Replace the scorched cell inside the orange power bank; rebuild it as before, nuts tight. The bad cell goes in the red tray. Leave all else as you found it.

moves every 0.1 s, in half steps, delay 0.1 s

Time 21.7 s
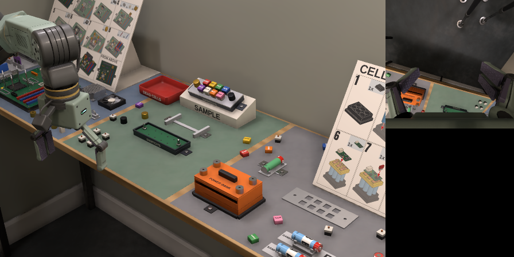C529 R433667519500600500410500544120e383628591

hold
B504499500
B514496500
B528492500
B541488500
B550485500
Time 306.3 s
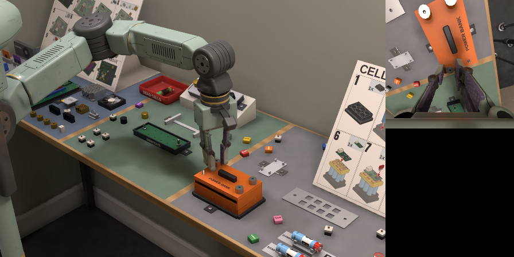C529 R504696562500600500419500442024e435639620

R499498502500382500500
R500498500500380500500
R500500500500382500500e498480495
R500500500500384500500
R500500500500382500500
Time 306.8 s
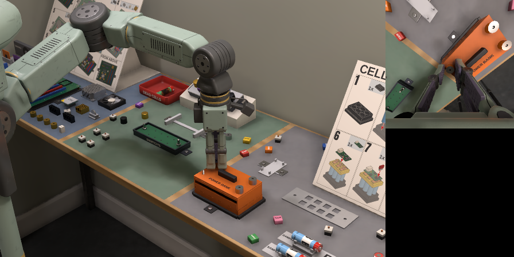C529 R504696562500600500517500401024e433633619

R498500499500382500500
R498500499500380500500e501496498
R501498498500382500500e502506501
R501500498500380500500
R500500500500380500500e500500500
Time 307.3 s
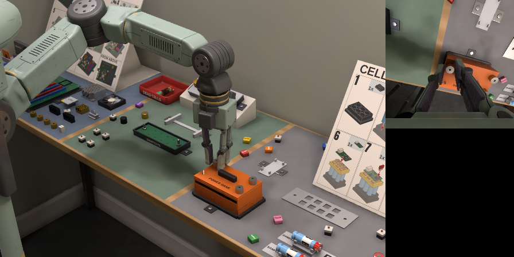C529 R504696562500600500596500471024e433629618

R500498500500390500484e501506503
R500502500500430500500
R500500500500482500500
R498500499500544500500
R500500500500594500500
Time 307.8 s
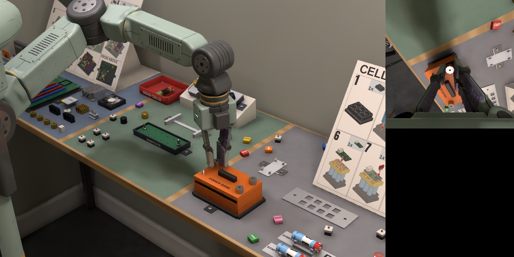C529 R504696562500600500595500530016e433631618

R500500500500616500500
R500500500500620500500
R500500500500620500500
R500500500500618500500e507530505
R502500501500620500500
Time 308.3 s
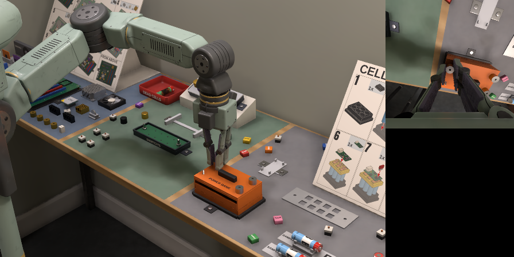C529 R504696562500600500572500430015e434638620

R502500501500622500500
R500500500500622500500
R500500500500618500500
R500500500500618500500
R500500500500620500500
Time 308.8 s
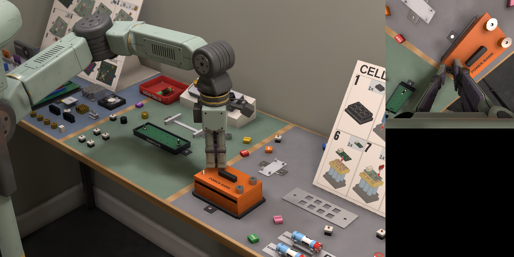C529 R504696562500600500468500405015e435643620

R500500500500620500500e504524501
R501500498500620500500
R501500498500620500500
R500500500500620500500
R500500500500618500500
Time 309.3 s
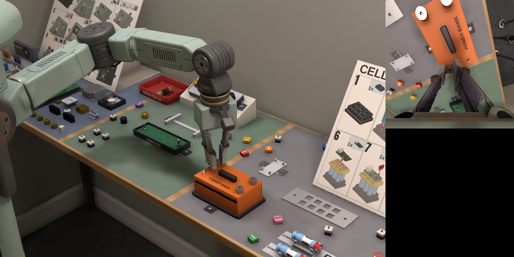C529 R504696562500600500401500488015e436648620

R500500500500620500500
R500500500500618500500
R500498500500622500500e500498500
R498500499500620500500e498484499
R498500499500620500500
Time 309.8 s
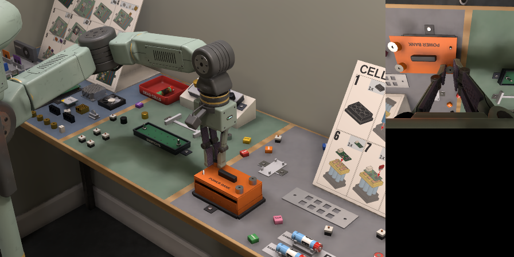C529 R504696562500600500447500585015e436648621

R500500500500618500500
R500498500500612500500
R500498500500570500500
R500498500500526500500
hold
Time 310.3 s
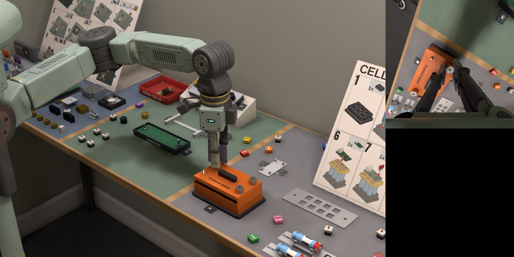C529 R504696562500600500530500595015e437650620

hold
hold
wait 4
R500498500500498500510
R500498500500488500508
R500498500500448500500
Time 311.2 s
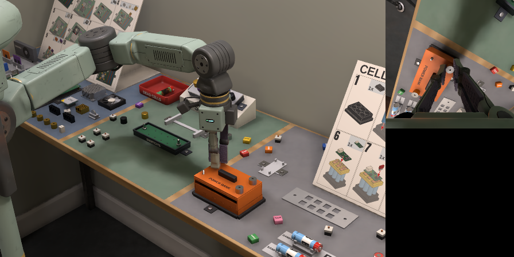C529 R504696562500600500527500596020e437650620

R500500500500406500500
R500500500500388500500
R500500500500380500500
R500500500500380500500
R502500501500380500500e498490499
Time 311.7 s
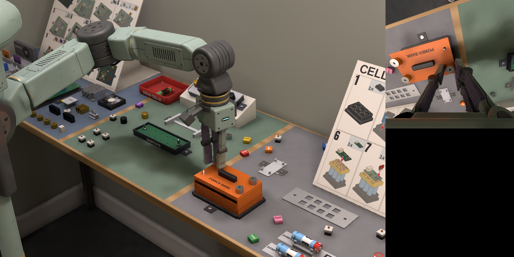C529 R504696562500600500433500574023e436645620

R502500501500382500500
R500500500500382500500
R499500502500380500500
R499500502500380500500
R500500500500382500500
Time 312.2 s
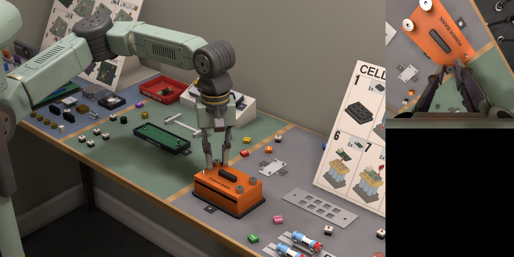C529 R504696562500600500404500472023e435641620

R500498500500382500500
R500498500501380498500
R499500502500380500500
R499500502500384500500e496484499
R498500499500384500500
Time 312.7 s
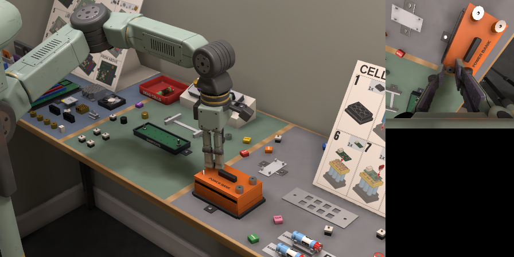C529 R504696563500600500483500401023e434635619

R499500497500382500500
R500500500500380500500
R500500500500382500500e495484496
R500500500500380500500e497502503
R500500500500384500500
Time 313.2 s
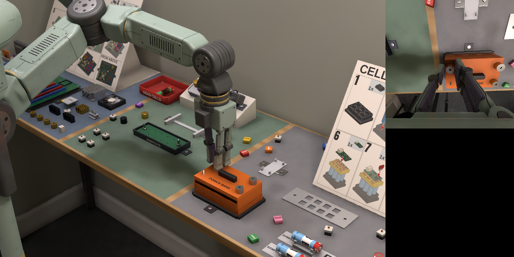C529 R504696562500600500581500441023e433631618

R500500500500380500500e499504502
R499500497500380500500e499504502
R499500497500390500485
R500498500500430500500
R500500500500478500500
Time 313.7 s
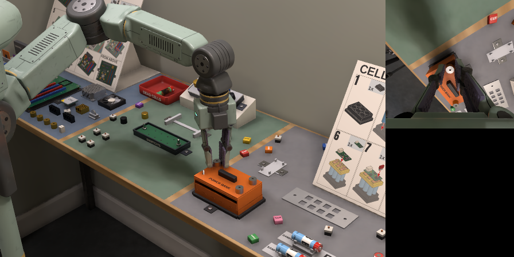C529 R504696562500600500594500533017e433628617

R499502502500542500500
R501502503500594500500
R501502503500618500500
R499502502500620500500e508534507
R500502500500618500500
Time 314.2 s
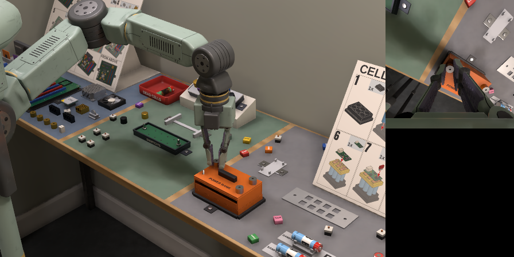C529 R504696562500600500591500458016e434634619

R502502501500620500500
R502502501500620500500
R502502501500622500500
R502502501500620500500
R502502501500618500500
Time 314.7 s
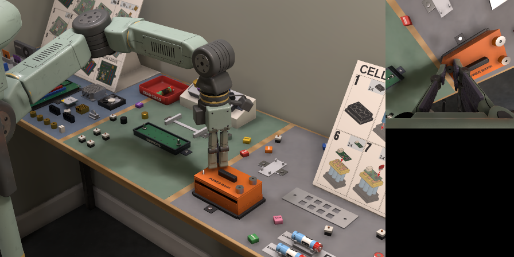C529 R504696563499600500501500400016e435640620

R502502501500620500500
R503502499498620499500
R503502499498622499500e503526503
R501502498500622500500
R501502498500620500500
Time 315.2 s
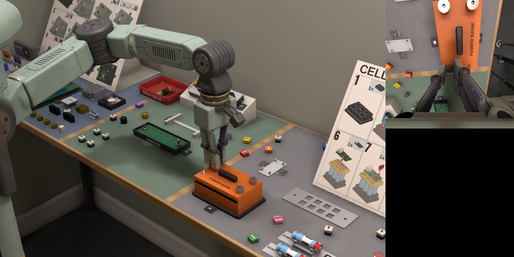C529 R504696562500600500410500456016e436646620

R501502498500620500500
R500502500500620500500
R500502500500620500500
R500502500500620500500
R498502499500620500500
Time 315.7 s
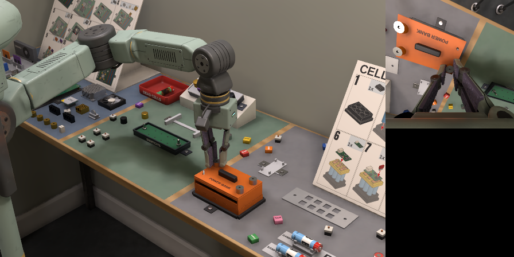C529 R505696562500600500422500562016e437649620

R498502499500620500500e497492501
R498502499500620500500
R498502499500620500500
R500502500500610500510
R500502500500566500508
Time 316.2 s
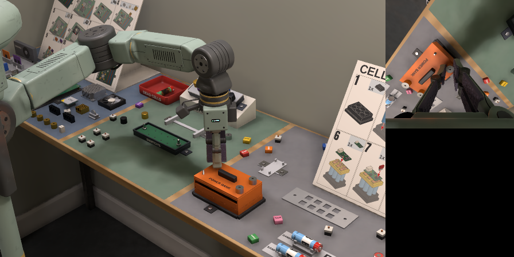C529 R504696562500600500519500598016e437650621

R500500500500514500500
R500500500500454500500
R500500500500404500500
R500500500500384500500
R502498501500384500500
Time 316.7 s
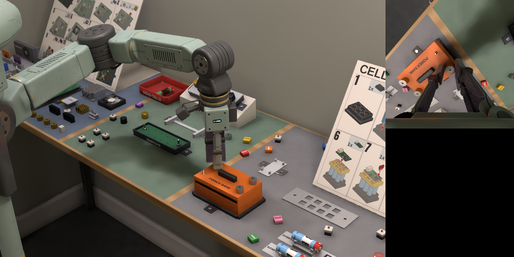C529 R504696562500600500471500596024e436648620

R502498501500382500500
R500500500500382500500
R500500500498380499500
R500500500498382499500
R499500502500382500500
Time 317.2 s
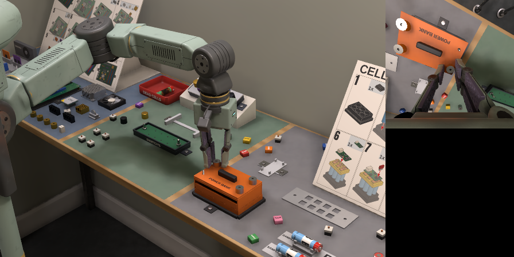C529 R504696562500600500401500516024e435643620

R499500502500382500500
R500500500500380500500
R500500500500382500500
R500500500500382500500
R499500502500380500500
